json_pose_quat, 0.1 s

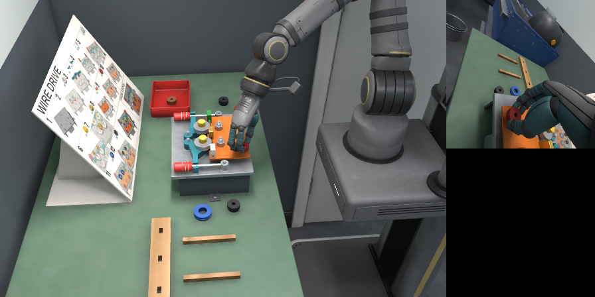R 400 72 930, 1 -1 -100, 66 75 0, 18, tips 12 23 104, 20 54 105, 6 54 105. Base. Camera 507 832 1583, -6 -75 -66, -100 8 0
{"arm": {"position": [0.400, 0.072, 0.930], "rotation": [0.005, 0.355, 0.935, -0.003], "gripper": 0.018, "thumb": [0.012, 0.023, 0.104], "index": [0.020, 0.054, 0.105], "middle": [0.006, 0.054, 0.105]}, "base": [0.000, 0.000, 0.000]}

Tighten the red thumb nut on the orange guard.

{"arm": {"position": [0.399, 0.072, 0.926], "rotation": [0.002, 0.599, 0.801, -0.001], "gripper": 0.004, "thumb": [0.015, 0.042, 0.098], "index": [0.018, 0.045, 0.102], "middle": [0.005, 0.045, 0.102]}}
